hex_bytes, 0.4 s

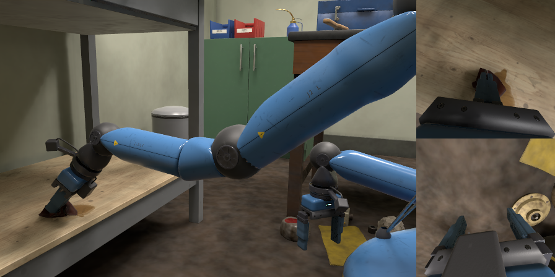R 292 433 851, 0 100 0, 93 0 36, 94. L -364 324 797, -63 77 12, 18 0 98, 2. Camera 590, 0 19 98, 100 -1 0

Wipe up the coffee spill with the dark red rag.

7FF7FF8008008007FF00076985477F7D3807833FFF
